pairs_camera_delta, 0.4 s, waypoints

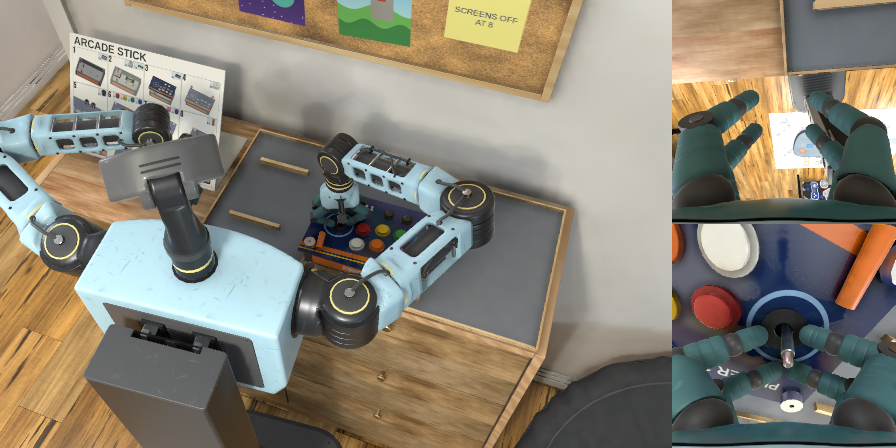R 9 -8 1450, 1 59 81, -100 8 -4, 23, tips 18 -20 109, 19 20 109, -19 9 109, -19 -9 109. L -340 -49 1367, 1 59 80, 90 34 -26, 44, tips 18 30 131, 19 -30 132, -19 -30 131, -19 30 131. Base. Camera 1227, -1 -59 -81

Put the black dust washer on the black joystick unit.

R: position x=+0 y=-2 z=-1 rotation rx=+0.1 ry=+0.0 rz=+0.0 grip=-15 thumb thumb_x=+0 thumb_y=+3 thumb_z=-1 index index_x=+0 index_y=-5 index_z=-2 middle middle_x=+0 middle_y=-4 middle_z=-2 ring ring_x=+0 ring_y=+4 ring_z=-2 | L: position x=+0 y=+0 z=+0 grip=+1 thumb thumb_x=+0 thumb_y=+0 thumb_z=+0 index index_x=+0 index_y=+0 index_z=+0 middle middle_x=+0 middle_y=+0 middle_z=+0 ring ring_x=+0 ring_y=+0 ring_z=+0
